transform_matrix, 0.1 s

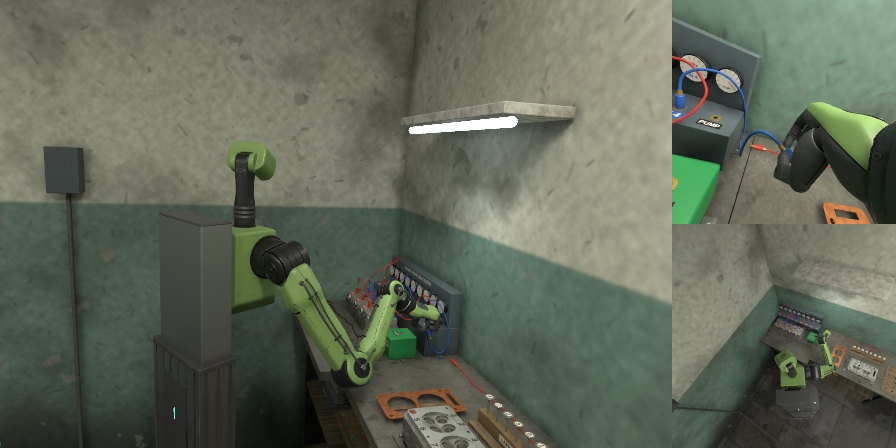R 548 -349 933, 34 -2 -94, 68 -69 26, 2, tips 18 35 106, 18 57 108, 7 46 61, -10 44 55. Base. Camera -680 -1055 1513, 72 68 -16, 69 -72 5
matrix: 0.653 0.678 0.338 0.548 0.724 -0.689 -0.017 -0.349 0.221 0.256 -0.941 0.933; gripper: 0.002; thumb: 0.018 0.035 0.106; index: 0.018 0.057 0.108; middle: 0.007 0.046 0.061; ring: -0.010 0.044 0.055
base: 0.000 0.000 0.000

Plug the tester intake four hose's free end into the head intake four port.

matrix: 0.652 0.679 0.337 0.548 0.725 -0.689 -0.015 -0.349 0.222 0.255 -0.941 0.933; gripper: 0.000; thumb: 0.019 0.045 0.101; index: 0.020 0.046 0.101; middle: 0.007 0.046 0.062; ring: -0.010 0.044 0.056
base: 0.000 0.000 0.040
